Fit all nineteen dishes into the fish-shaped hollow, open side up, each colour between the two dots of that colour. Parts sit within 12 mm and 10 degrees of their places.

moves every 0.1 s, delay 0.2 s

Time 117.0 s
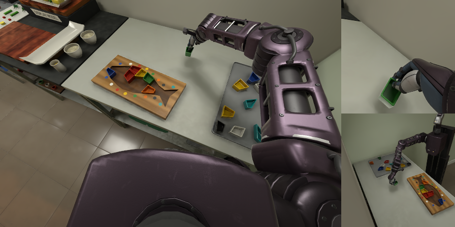C565 R516604399476597507509495600000t513534604i521545606m504545604r492536547l482535543e558547315

R449499476500479500500e490500503
R450499474500479500500e490501503
R451500471500479500500e490501503
R453500469500479500500e489502503
R454499466500479500500e489502503
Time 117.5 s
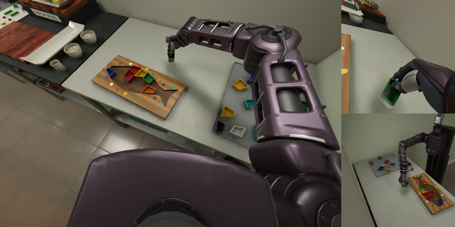C565 R491604386476597498472495596000t513534604i521545606m504545604r492536547l482535543e553547316

R455499464500479500500e490501502
R457500462500479500500
R459501461500479500500t502514495i497493497
R464503462500481500500
R468504463500482500500
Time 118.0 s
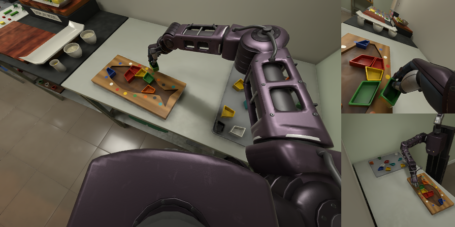C565 R469604368479597490439495579000t513534604i521544606m504545604r492536547l482535543e547548317

R474506468500485500500
R480507473500488500500
R486508481500491500500
R491508488500493500500e495505500
R496505494e495501501
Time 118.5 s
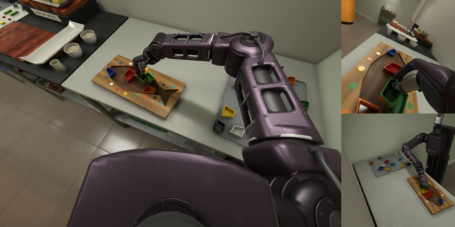C565 R457607354482597485422495562000t513534604i520545606m504545604r492536547l482535543e543552318

hold
hold
hold
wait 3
Rt501514494m501494496
R500500499
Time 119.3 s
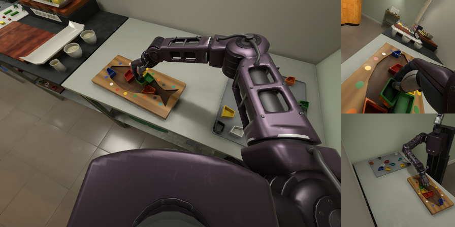C565 R456609352482597484420495560000t513534604i520545606m504545604r492536547l482535543e542552318

hold
hold
hold
R499501500498496500500
R498502501495491500500
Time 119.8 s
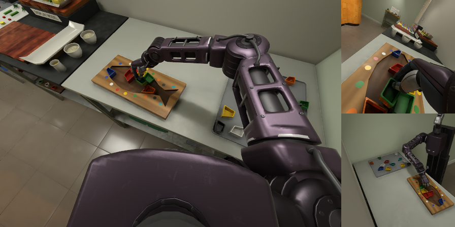C565 R457609352482597484420495560000t513534604i520545606m506545604r492536547l482535543e542552318

R498502501494489500500
R498503500495489500500
R498506499497493500500
R499510499
R500511499
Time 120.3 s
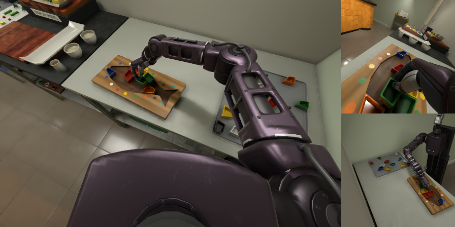C565 R456611353485596474412499547000t513534604i520545606m506545604r492536547l482535543e538559317

R500512499
R500510499
R501508499
R501505500
R501504500
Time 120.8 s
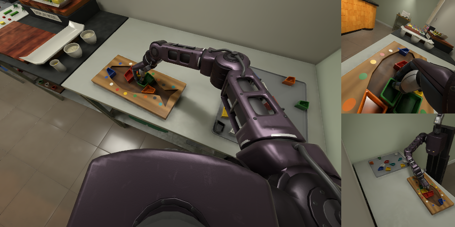C565 R457616353486595474411499546000t513534604i520545606m506545604r492536547l482535543e537563316

hold
R500501499
hold
hold
Rt500507498i499497499m499496499
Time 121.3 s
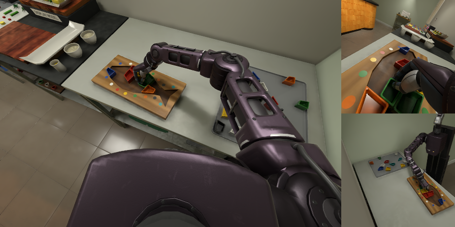C565 R457617353485596474412499547000t513534604i520545606m506545604r492536547l482535543e537564316

Rt500499500i500499500m500499500
Rt500498500i500502500m500502500
Rt500496500i500504500m501504500
Rt500494500i501509500m500507500r500500501l500500501
Ri500507500m500506501r500500503l500500503
Rm499503501r500499504l500499503
Rt500499500i500501500r500498506l501498505
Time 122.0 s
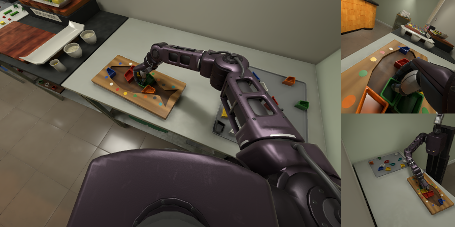C565 R457618353486596474412499547012t512527604i520552606m506552604r492536548l482535544e537564316

R499495499l500499503
R499487499r500499503
R503481499l500500501
R508481497501499500500r500500501
R518483494501497500500i500499499
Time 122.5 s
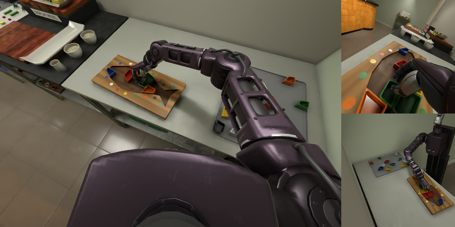C565 R457613353486596474412499547014t513526604i520553606m506552605r492534555l482534548e538561317

R529485492502496499500l500500501e531487499
R540488490503496499500e541488496
R549492487503495499500e549490491
R554495486503495499500l501499500
R556497485503494499500
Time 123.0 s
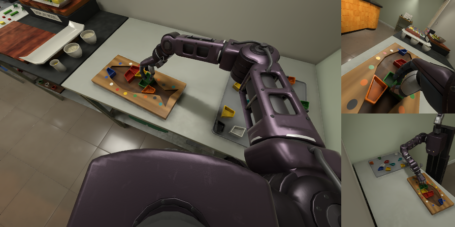C565 R473607349488597478409498541013t513526604i520552605m506552605r492534555l482534550e556556315

R556499485503494499500
R555501485503494499500e547500475
R555500486503494499500e542500474
R555500486503494499500e541498471
R556500486503495499500
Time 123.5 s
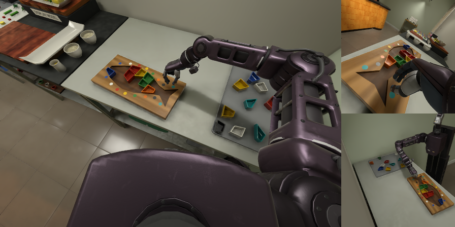C565 R502606342491598483405497532013t513526604i520552605m506552605r492534555l482533550e580555304

R555500486503495499500
R555499486503494499500
R555500485503494499500
R555500485503494499500
R555500486503495499500e523495466
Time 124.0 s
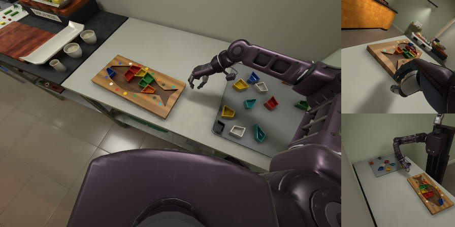C565 R530606336493599488403496523013t513526604i520552605m506552605r492534555l482533550e597556287

R554499487504495499500
R554499487504495499500
R555500486503494499500
R555501486503494500500
R553503486503495500500
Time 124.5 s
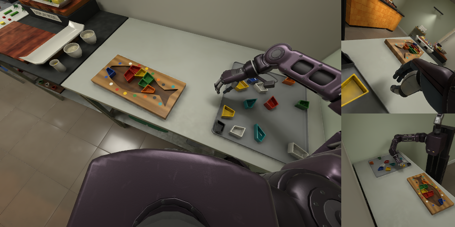C565 R559606329495600494401496513013t513526604i520552605m506552605r492534555l482533550e607554271

R550505487503495500500
R543508489503495499500
R534511492502496499500
R524512494502497499500
R515512496
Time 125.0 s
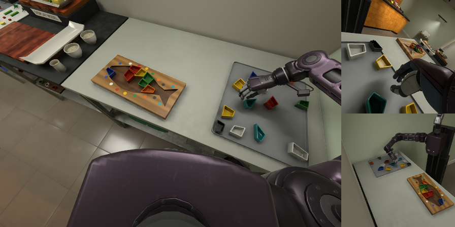C565 R582609324495600499400495504013t513526604i520552605m506552605r492534555l482533550e610555262

R507509498501499500500
hold
hold
hold
hold
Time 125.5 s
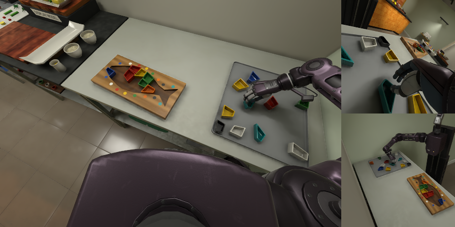C565 R587613323494600500400494503013t513526604i520552605m506552605r492534555l482533550e610556261

hold
hold
R498499500
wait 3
R498506500e499499503
R498512500e499500504
R498515500
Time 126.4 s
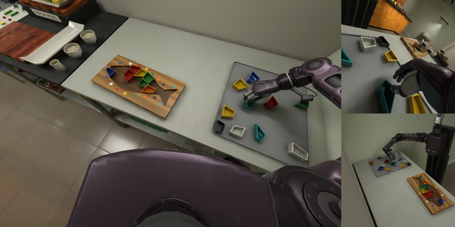C565 R587613323494600500400494503013t513526604i520552605m506552605r492534555l482533550e610556261

R499514500t500505500i500496500m500496500
R500509500
R499505500t500505500m500495500
Rt500505500i500496500m500495500
Rt500504500i500496500m500495500
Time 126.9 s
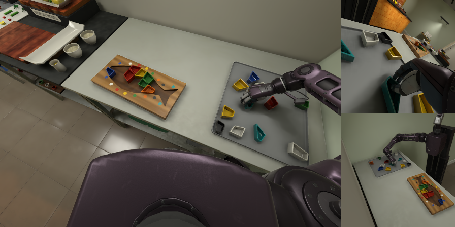C565 R586619323494600500400494503006t513530604i520549605m506549605r492534555l482533550e609557263

Rt500505500i500496500m500495500
Rt500501500m500499500
R499495499t501507497i499498499m499497498
R499490499t501513495i498496498m499495497r500500498l500500498
R499482500t502517493i498494497m499493496
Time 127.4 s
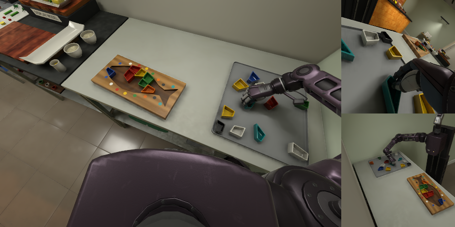C565 R586620323494600500400494503001t513532605i521546605m506545606r492534555l482533550e610557263

R499477500t501515494r500500498l501500498
R499477499r500500498l501500498
R499482499r500500498
R499490500r500500498l500500498
R499496500
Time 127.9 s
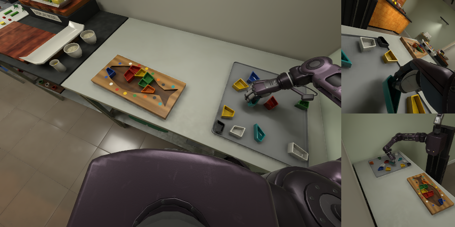C565 R586610323495600500400495503000t513534604i520546605m505545605r492534552l483533547e610554261

R499499500r500500498l500500498
hold
Rr500500498l500501499
R497499501500502499500
R493497504500504498500
R487495508500508496500r500501499l500501499
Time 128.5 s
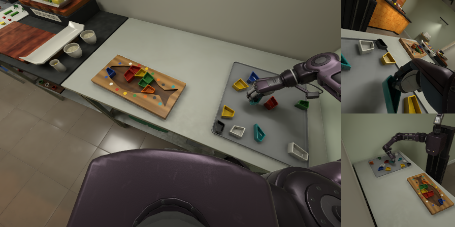C565 R586609323494600500400494503000t513534604i520546605m505545605r492534549l482533544e610554261

R481495511499512495500
R475496514499515494500
R471497516499517494500
R468498517499519494500m500493496r499501499l500501500
R466498516498520495500
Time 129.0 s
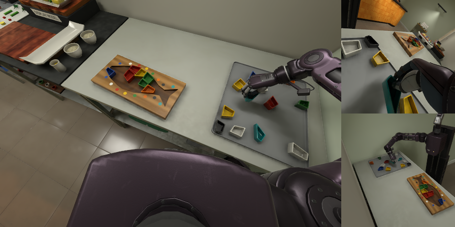C565 R578607328503600499402503521000t513534604i520546605m505545605r492535548l482534543e610553263

R465498516498520495500e495495516
R465499514498520495500
R464499513498521496500
R464500512498521497500
R464499511498521498500
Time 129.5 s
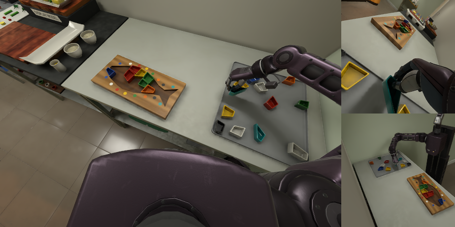C565 R562607336511599493416513553000t513534604i520545605m506545605r491535547l482535543e607552272

R463499509498521499500
R462499507499521499500
R462500506499521499500
R462500505499521499500e481500527
R462500503500521500500e479500527
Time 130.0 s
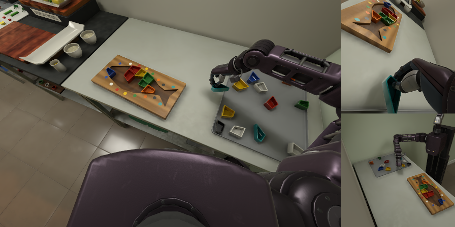C565 R546607340511599487438517576000t513534604i520545605m506545605r491535547l482535543e602552281

R461499501501522501500e477500527
R462499500501522501500
R462499499502521501500e472500527
R462499497502520501500e470491527
R462500495503521500500e466485528
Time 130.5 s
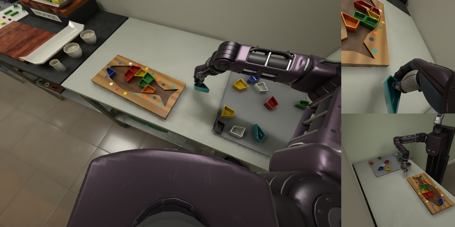C565 R525606342505599484473517595000t513534604i520545605m506545605r491535547l482535543e588552298

R463500494503521500500
R463500493504521500500
R463501491504520500500e451472524
R465502490505519499500e442458522
R468503490505519499500e439459516
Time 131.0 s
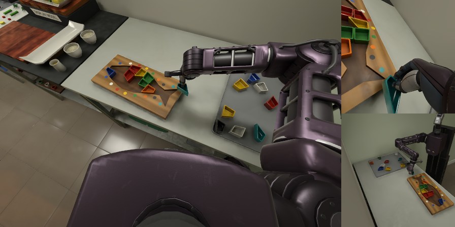C565 R506607340499599489508511599000t513534604i520545605m506545605r491535547l482535543e568545311

R472504490505517499500e444471510
R478505491504514499500e451480505
R484505494503510499500e463488502
R489505495502507499500e472492500
R493504497502505499500e483497500
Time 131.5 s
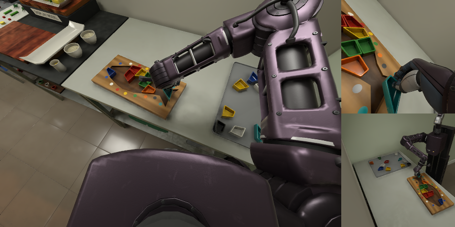C565 R493609336499600497536503593000t513534604i520545605m506545605r491535547l482535543e542531316

R497502498e493499500
hold
hold
hold
hold
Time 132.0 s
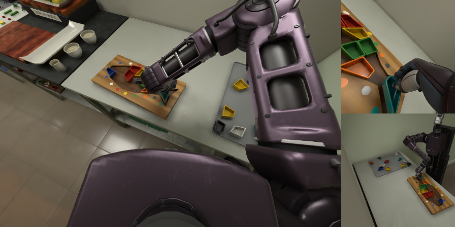C565 R490611335500600499541500591000t513534604i520545605m506545605r491535547l482535543e537530316

hold
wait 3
R500508499499501500500e495500500
R500515499
R500514498i499495498m498492496r500501499
R499510497e503513503
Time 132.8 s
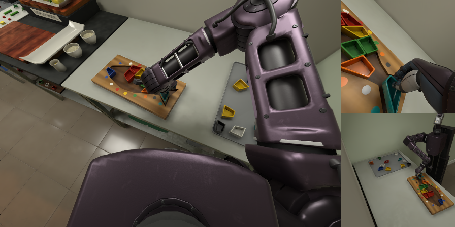C565 R491614335500600498542501591000t513534604i520545605m506545605r491535547l482535543e536531316

R499506497e502509502
R499504498e500506501
hold
R499501499
hold
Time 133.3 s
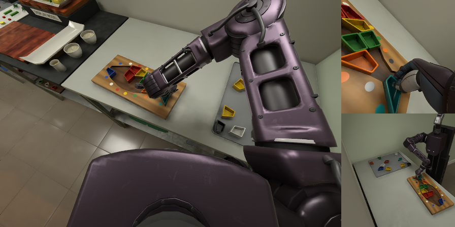C565 R491617334500600498542501591000t512534604i520546605m504545605r491536547l482535543e536535317

hold
Rt501511496i499496499m500495498
Rt500504499i500499500m500498499
Rt500499500i500501500m500501500
Rt500497500i500503500m500503500
Rt500495500i500505500m500505500
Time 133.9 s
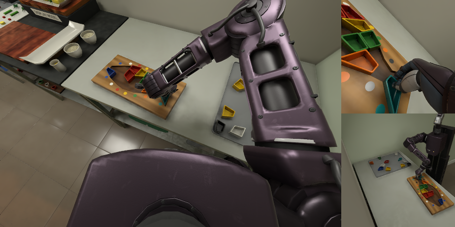C565 R491617334500600498542501591000t512533605i520546605m505546605r491536547l482535543e536535317

Rt500493500i500507500m500507500r500499503l500498502
Rt500495500i500504500m500505500l500499502
Rr500498506l500498504
R500498499r500500503
R500491499m501500500r500500503l500500501
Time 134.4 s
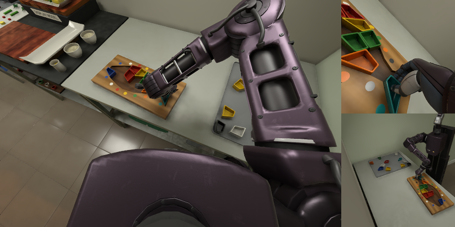C565 R491617334500600498542502591014t512526604i520553605m505553605r491535550l481534545e536535317

R500484499500501500500r500500502l501500501e501483497
R505481501499503501500l501500501e501473494
R512481503498506501500r500500502e504469492
R525483507497509502500r500500501l500500501e515472491
R537486510496511502500l500500501e529480492
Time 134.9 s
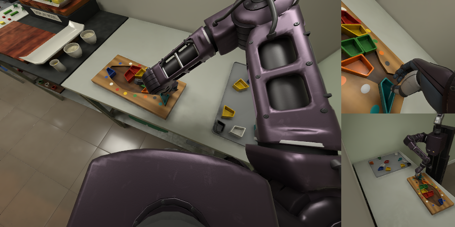C565 R493610335499600497545503589014t512526604i520553605m506553605r491534554l482533548e537526315

R549491512496514502500r500499501l500500501e541489492
R556495513496516503500l500500501e548495490
R560498512496517503500e550498487
R560499510496517503500e548500485
R560499508496517503500e547502482
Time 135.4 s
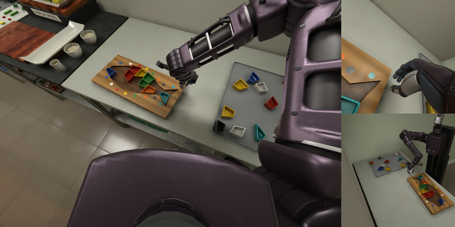C565 R517606340492599491565512575014t512526604i520553605m506553605r492534556l482533549e557520310

R560499507497517503500l501500501e547507480
R562500505498517503500
R561500503498517502500
R561500501498517502500
R560500499499517502500e532505474
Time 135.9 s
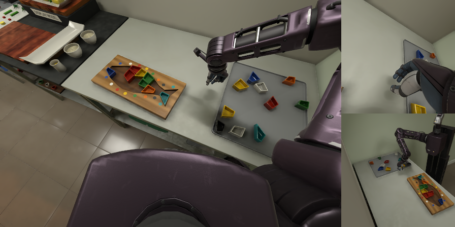C565 R548606344483598489583520551014t512526604i520553605m506553605r492534556l482533550e580523299

R560500497499517502500e529505474
R560499496499517502500e526506474
R561499494499517502500e524507474
R560499492500517501500e524513474
R559499491500517500500e523517474
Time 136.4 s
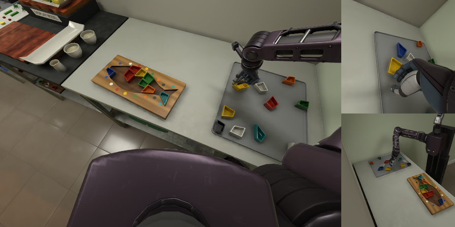C565 R576606343476597493593525527014t512526604i520553605m506553605r492534556l482533550e593525289

R559500489500517500500e519515476
R559500487500517500500e515511478
R559499486500517500500e512509481
R558499484500516500500e510509484
R557499482500516499500e509511485
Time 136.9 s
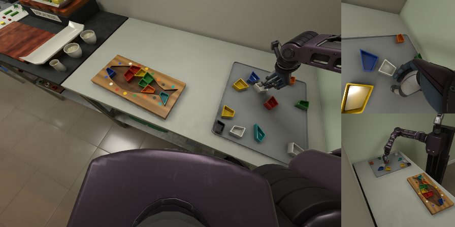C565 R610606338473596501596527495014t512526604i520553605m506553605r492534556l482533550e604533275

R556499480500517498500e507511489
R555500479500517496500e504508493
R554501478498517492500e502510498
R550502478496516489500e500512502
R543505480495514487500e498511510
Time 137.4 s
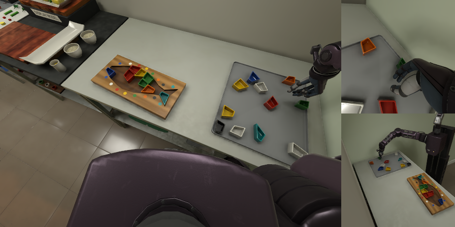C565 R636607329477597507592524470014t512526604i520553605m506553605r492534556l482533550e607537270

R534508484494512487500
R524509488494509488500
R517510491495507490500
R510510494496504492500
R504508497497503494500e497512507
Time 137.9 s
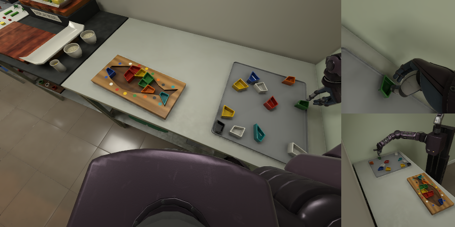C565 R657611320499600500586501448014t512526604i520553605m506553605r492534556l482533550e605543275

R500504498
R499501499
hold
hold
hold
hold
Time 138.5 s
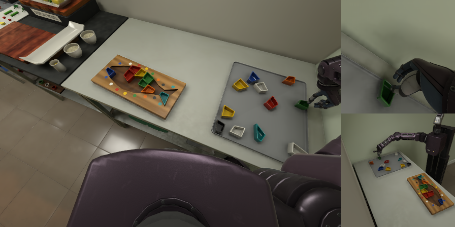C565 R658613319504600497584495446014t512526604i520553605m506553605r492534556l482533550e604546277

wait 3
R499505499
R499511499
R499514500
R498513500t500505500i500496500m500495500
R498508499
R499504499t500505500i500496500m500495500
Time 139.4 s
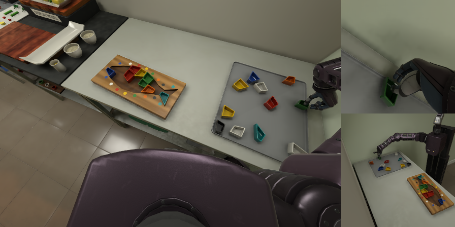C565 R658618319504600497584495446012t512527604i520552605m506552605r492534556l482533550e603549279

R499501499t500505500i500495500m500495500
Rt500504500m500495500
Rt500505500i500495500m500495500
Rt500502499i499497500m500499499
R499495499t501508497i499497499m499497498r500500499l500500499
